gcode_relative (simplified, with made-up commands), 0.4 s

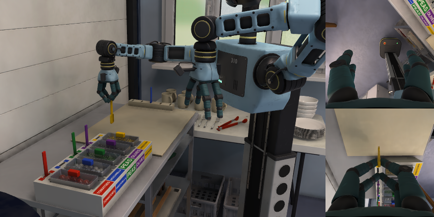R 508 -334 222, -1 0 -100, -76 64 1, 0, tips 18 -9 130, 19 6 130, -19 4 130, -19 -5 129. L 347 220 338, 0 0 -100, 0 -100 0, 112, tips 19 66 131, 19 -66 131, -19 -66 131, -19 66 131. Base. Camera 766 982 619, -34 -88 -32, -93 36 1

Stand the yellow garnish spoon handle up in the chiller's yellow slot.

T1 G91 G1 X53.6 Y54.6 Z-4.9
T2 G91 G1 X0.1 Y0.4 Z-0.1
